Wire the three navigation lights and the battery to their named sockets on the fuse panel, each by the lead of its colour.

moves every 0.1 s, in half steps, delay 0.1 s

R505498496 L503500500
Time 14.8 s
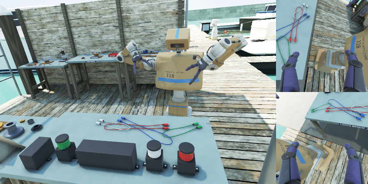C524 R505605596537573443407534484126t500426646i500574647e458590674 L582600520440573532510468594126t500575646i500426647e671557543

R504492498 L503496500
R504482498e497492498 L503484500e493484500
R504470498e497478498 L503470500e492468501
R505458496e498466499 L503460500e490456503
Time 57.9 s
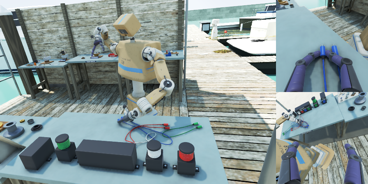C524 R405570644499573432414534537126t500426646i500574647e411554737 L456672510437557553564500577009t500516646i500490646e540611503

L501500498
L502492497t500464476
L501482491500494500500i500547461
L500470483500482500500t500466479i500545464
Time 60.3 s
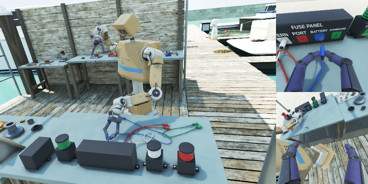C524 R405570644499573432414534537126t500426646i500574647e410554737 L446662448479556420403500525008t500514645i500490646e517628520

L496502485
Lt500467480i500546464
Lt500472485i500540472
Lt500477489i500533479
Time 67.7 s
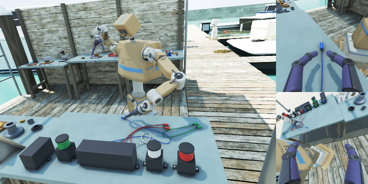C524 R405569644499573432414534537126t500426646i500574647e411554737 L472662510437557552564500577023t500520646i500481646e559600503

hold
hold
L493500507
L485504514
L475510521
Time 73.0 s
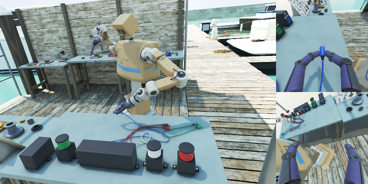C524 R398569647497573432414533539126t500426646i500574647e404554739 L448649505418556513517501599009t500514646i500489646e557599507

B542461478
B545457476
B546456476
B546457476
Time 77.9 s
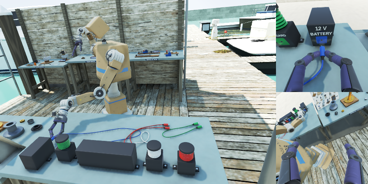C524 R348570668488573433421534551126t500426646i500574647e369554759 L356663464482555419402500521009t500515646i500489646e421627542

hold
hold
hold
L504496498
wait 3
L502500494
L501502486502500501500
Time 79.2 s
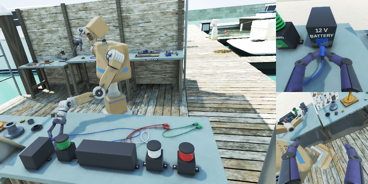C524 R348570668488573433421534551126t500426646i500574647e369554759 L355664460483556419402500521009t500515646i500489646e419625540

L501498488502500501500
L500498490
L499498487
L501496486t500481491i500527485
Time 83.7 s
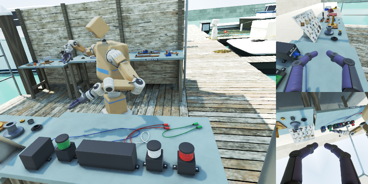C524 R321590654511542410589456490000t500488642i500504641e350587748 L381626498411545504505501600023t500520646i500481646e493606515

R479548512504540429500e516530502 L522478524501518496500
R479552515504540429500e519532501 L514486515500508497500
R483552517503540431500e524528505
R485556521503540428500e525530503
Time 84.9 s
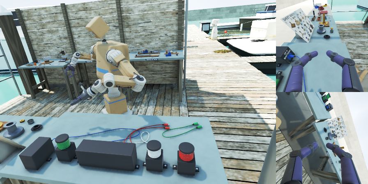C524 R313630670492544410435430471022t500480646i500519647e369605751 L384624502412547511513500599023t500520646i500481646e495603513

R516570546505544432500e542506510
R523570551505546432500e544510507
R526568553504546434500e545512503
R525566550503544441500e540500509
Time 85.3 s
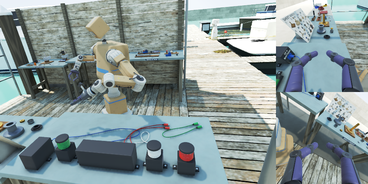C524 R317645681487551415404471498022t500480646i500519647e379607753 L384624502412547511513500599023t500520646i500481646e494603513

R523560544503538451500e533494509
R517544532502526467500
R511532523501516478500
R505516514503508490500
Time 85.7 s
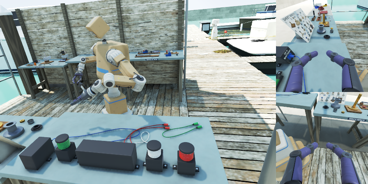C524 R320656688484556418402499518022t500480646i500519647e384606754 L384624502413547511513500599023t500520646i500481646e494603513

hold
hold
R503498500
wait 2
R503496500
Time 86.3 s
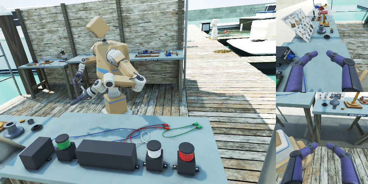C524 R320657689484557419402500519022t500480646i500519647e384606754 L384624502412547511513500599023t500520646i500481646e494603513

R504494501 L502496501
hold
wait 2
B499502503
B495507513
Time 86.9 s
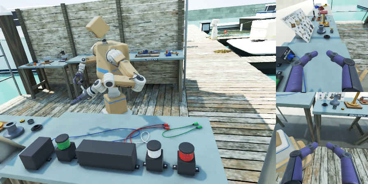C524 R321656689484557419402500519022t500480646i500519647e384606753 L384623502413547511513500599023t500520646i500481646e495603513

B488515528
B482522542
R507494497 B477529554
B473533563
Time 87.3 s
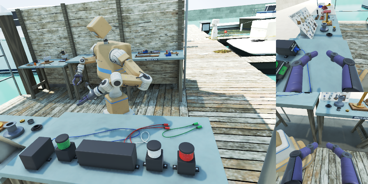C524 R324656675492557418400500510022t500480646i500519647e381606743 L404623495412547503504501600023t500520646i500481646e518603518

B469537572
B468539574
B467539575
B470536570
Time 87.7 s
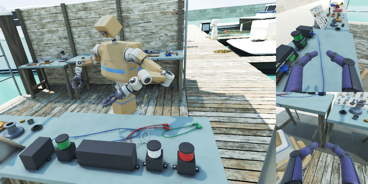C524 R337656645509557418401500489022t500480646i500519647e378606724 L453623485413547485483501599023t500520646i500481646e560603532

B471534567
B476529555
B482524544
B488517530
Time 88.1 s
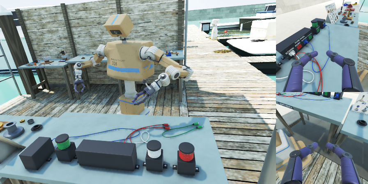C524 R353656621523557421404500471022t500480646i500519647e378606707 L496624486417547469466500594023t500520646i500481646e590603549

B494508515
B498505509
B499511516
B498520530
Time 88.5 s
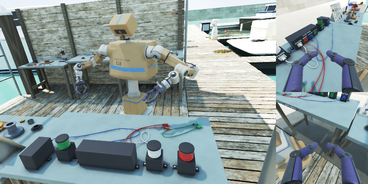C524 R357656615528557422406500466022t500480646i500519647e379606702 L507623487419547465461501592023t500520646i500481646e598603553

B497530544
B495538556
R507494500500500500500 B494545565
B493549572
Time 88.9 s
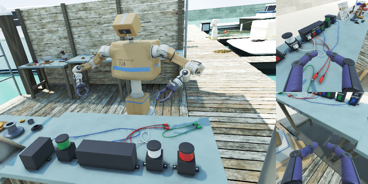C524 R372656592538557427411500454022t500480646i500519647e382606679 L538624486425547454448500586023t500520646i500481646e621603567

R500498503 B493550575
B493549574
B493547570
B494542561
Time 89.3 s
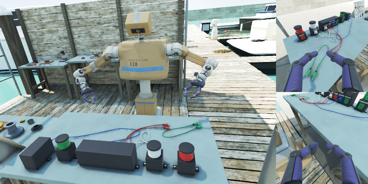C524 R401656562553557437424500435022t500480646i500519647e391606650 L586624494436547439431500573023t500520646i500481646e649603591

B496536553
B497527540
B498518527
B499508512
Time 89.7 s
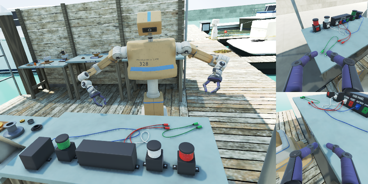C524 R423656546561557445434500425022t500480646i500519647e399606633 L616624505445547431422500562023t500520646i500481646e663603607

L493496503 B502505509
B505511519
B509520534
B512528548
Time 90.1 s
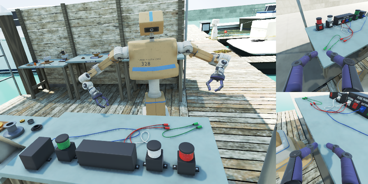C524 R429657540564556448437500422022t500480646i500519647e403606623 L623623509449547428419501558023t500520646i500481646e668603613

B515534559
B517540568
B518542572
B518544576
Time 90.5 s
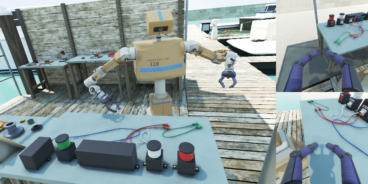C524 R459656517572557461452500412022t500480646i500519647e419606593 L656624520463547420410500543023t500520646i500481646e681603632

B518544575
B517542570
B515537563
B513531553
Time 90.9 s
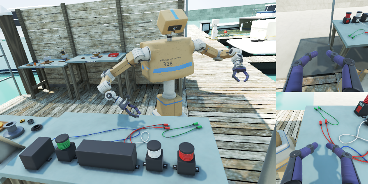C524 R500656497579557477472500404022t500480646i500519647e443606564 L691624543480547414403500522023t500520646i500481646e690603657

B510524541
B507516527
B503507513
hold
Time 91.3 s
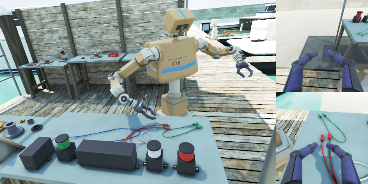C524 R519656491581557486482500402022t500480646i500519647e455606553 L705623557490547412401501512023t500520646i500481646e693603667

hold
hold
hold
hold
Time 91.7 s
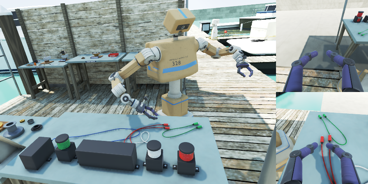C524 R520656491581557485482500402022t500480646i500519647e455607553 L705623557490547412401501512023t500520646i500481646e693603667

hold
R504506501
R506512499500502500500
R508520499500504500500
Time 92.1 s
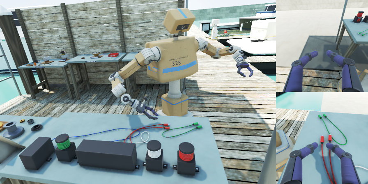C524 R520657491581557485482500402022t500480646i500519647e455607553 L705623557490547412401501512023t500520646i500481646e693603667

R508524499
R507518500
R506508499
R503504500
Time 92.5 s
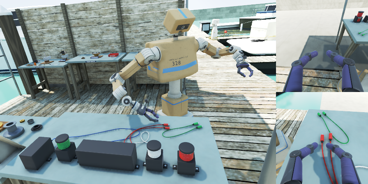C524 R521661491581556484481500402022t500480646i500519647e456609554 L705623557490547412401501512023t500520646i500481646e693603667

hold
hold
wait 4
R507500497
hold
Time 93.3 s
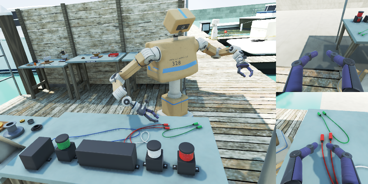C524 R521662491581556484481500402022t500480646i500519647e456609554 L705623557490547412401501512023t500520646i500481646e693603667

hold
hold
R514500498
R525504496
R536510494
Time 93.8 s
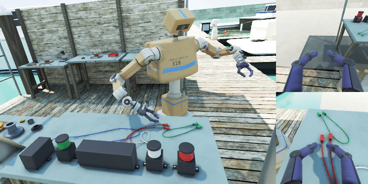C524 R523662490581556484481500402022t500480646i500519647e457610553 L705623557490547412401501512023t500520646i500481646e693603667

R542518493
R542528493
R537536492
R524534495
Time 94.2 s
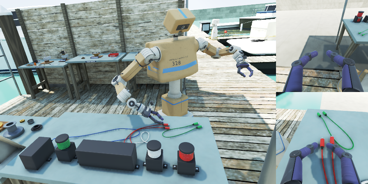C524 R531667489581556484481500402022t500480646i500519647e461615550 L705623557490547412401501512023t500520646i500481646e693603667

R514528498
R506518499
R503510500
R502504501500502503500
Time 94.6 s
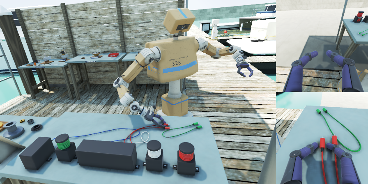C524 R533672488581556484481500402022t500480646i500519647e463617549 L705623557490547412401501512023t500520646i500481646e693603667

hold
hold
Rt500504500i500495500
hold
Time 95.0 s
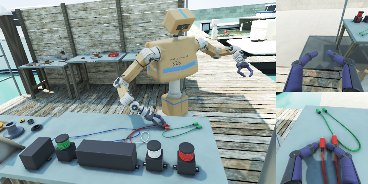C524 R533672488581557483480500402022t500480646i500519647e463617549 L705623557490547412401501512023t500520646i500481646e693603667

Rt500505500i500494500
Rt500506500i500494500
Ri500494500
R502506497t500507499i500494499
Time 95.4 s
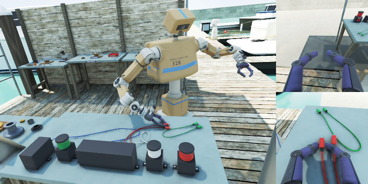C524 R533672489581557484480500402014t500482647i500513647e462617549 L705623557490547412401501512023t500520646i500481646e693603667

Rt500504499i500497499
Rt500518492i500477488
Rt500531483i500460473
Rt500540474i500452459
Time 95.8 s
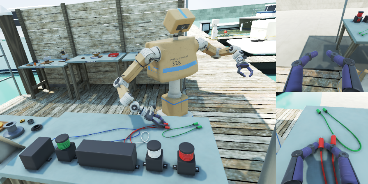C524 R533672489581556484480501402010t500483647i500510646e463617549 L705623557490547412401501512023t500520646i500481646e693603667

R502504497i500453460
R502496497t500538475
R504486491499506502500i500453461
R512470477500516500500t500535478i500455464
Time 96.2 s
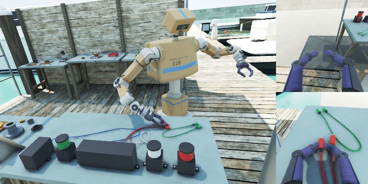C524 R533672488581557483480500402008t500485646i500510646e462617550 L705623557490547412401501512023t500520646i500481646e693603667

R521460464500530500500t500530483i500460472
R529460447499544502500t500525488i500467480
R535464431497556500500t500521491i500472485
R536468423498562499500t500521490
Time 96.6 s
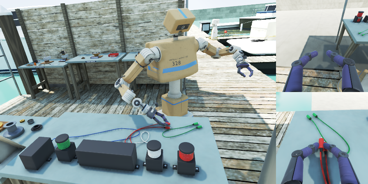C524 R537664478574557464456500410008t500485646i500510646e467623554 L705623557490547412401501512023t500520646i500481646e693603667

R536474420498564499500t500525487i500467480
R534480419497564500500t500529484i500463475
R535486417497564500500t500532481i500459470
R536490420498560499500t500535478i500456465
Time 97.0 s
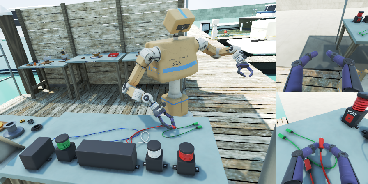C524 R543659460550556434421499439008t500485646i500510646e485635553 L705623557490547412401501512023t500520646i500481646e693603667

R533494423500558500500t500538476i500453460
R529498429499554502500t500537476
R526506433500550503500e601508452
R524510433500550503500i500452460
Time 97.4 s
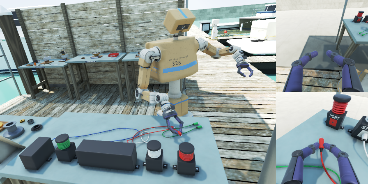C524 R549658444521556420403501475008t500485646i500510646e509641547 L705623557490547412401501512023t500520646i500481646e693603667

R520514428500554503500
R516518423498556503500
R510518431498542503500
R503518445499528504500
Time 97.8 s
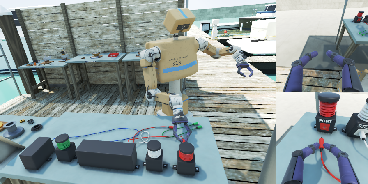C524 R552661429491556418401501511008t500485646i500510646e529634531 L706623557490547412401501512023t500520646i500481646e693603667

R500514466
R501506486
R501502496499502502500t500534479i500455464
Rt500529484i500460473
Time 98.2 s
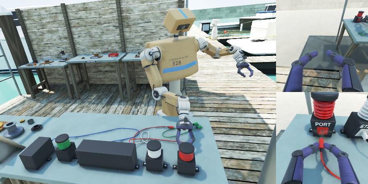C524 R551664423483556419402500520008t500485646i500510646e534631526 L705623557490547412401501512023t500520646i500481646e693603667

R501500498t500524488i500467480
Rt500519492i500474486
hold
hold
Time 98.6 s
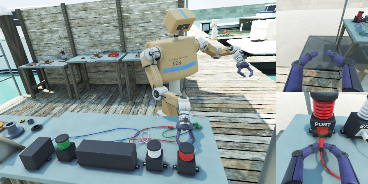C524 R551664422482555419402500521009t500485646i500510646e534631526 L705623557490547412401501512023t500520646i500481646e693603667

R499498494
R497498488503502500500
R497498480
R498498479503504500500
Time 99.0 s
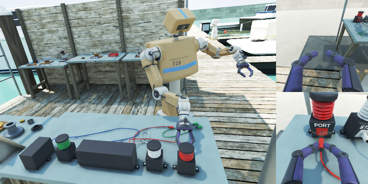C524 R550664420482556419402500522009t500484646i500510646e535629524 L705623557490547412401501512023t500520646i500481646e693603667

R497498480
R498498486
R498498489
R501500488
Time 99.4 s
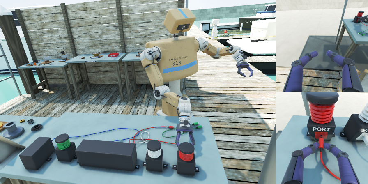C524 R549664417480557420403500524009t500484646i500510646e536627521 L705623557490547412401501512023t500520646i500481646e693603667

R501500488
R499498487
R499498484t500524488i500469482
R498498482t500527486i500465478
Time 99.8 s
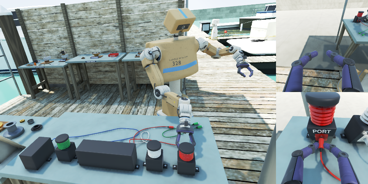C524 R549664415481557420403500523009t500484646i500510646e537626520 L705623557490547412401501512023t500520646i500481646e693603667

R495498479t500531483i500461473
R496498475t500533480i500457468
R496500478t500536478i500454463
R497498480t500536476i500452460
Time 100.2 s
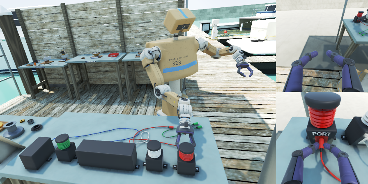C524 R549664413481558421403500523008t500486645i500510646e537624518 L705623557490547412401501512023t500520646i500481646e693603667

hold
Rt500536477i500452461
hold
hold
R497498490
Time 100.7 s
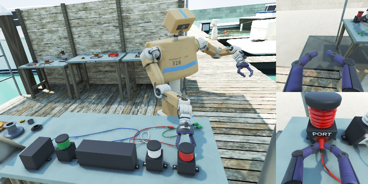C524 R549664413481558421403500523007t500486645i500511646e537624518 L705623557490547412401501512023t500520646i500481646e693603667

R500498500
R500498503
R501498506
hold
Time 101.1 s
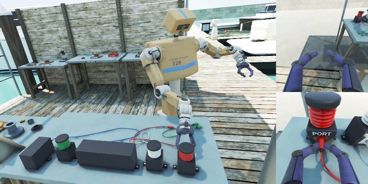C524 R549664413481557420403500523008t500486645i500510646e537625519 L705623556490547412401501512023t500520646i500481646e693603667

hold
R502498501t500529484i500461473
R501498498t500511496i500485494
Rt500499500i500501500
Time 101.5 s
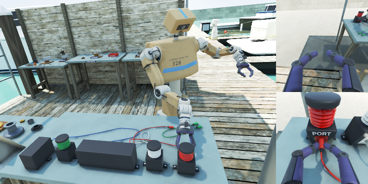C524 R549664413481557420403500523008t500485646i500511646e537625519 L706623557490547412401501512023t500520646i500481646e693603667

R500496500t500497500i500503500
R502490501t500496500i500504500
R503482507t500495500i500508500
R502466524497492500500i500507500e468522517
